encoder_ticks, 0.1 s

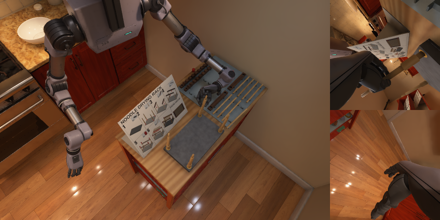R joints -17 23 97 -5 -69 0, 299 -495 46, -40 -46 -79, 91 -8 -41, 96, tips 15 -12 123, 26 105 124, 5 106 125, -16 106 122, -40 102 103. L joints 15 31 52 118 -103 163, 451 297 149, 68 -73 0, 73 68 0, 10, tips 15 -35 124, 22 -59 126, 5 -59 125, -12 -43 56, -28 -40 51. Torso joints 692. Base. Camera 865 -268 1204, -42 29 -86, 57 82 0
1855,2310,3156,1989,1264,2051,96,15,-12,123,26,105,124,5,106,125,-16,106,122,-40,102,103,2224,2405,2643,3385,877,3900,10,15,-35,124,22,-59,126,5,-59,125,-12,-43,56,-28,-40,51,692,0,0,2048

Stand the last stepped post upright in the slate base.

1855,2310,3156,1989,1264,2051,96,15,-12,123,26,105,124,5,106,125,-16,106,122,-40,102,103,2232,2401,2627,3378,872,3892,0,19,-62,112,21,-42,119,5,-46,119,-12,-43,56,-28,-40,51,692,0,0,2048
